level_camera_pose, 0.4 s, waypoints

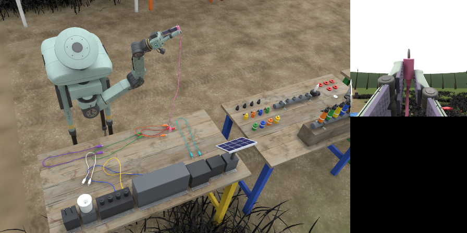R 64 766 1392, 85 -53 -5, -6 0 -100, 14. Base. Camera 2399, 5 71 71, 100 -7 0
R516692598585447495494500400014 B500500500

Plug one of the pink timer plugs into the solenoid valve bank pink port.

R516692598585447495494500400000
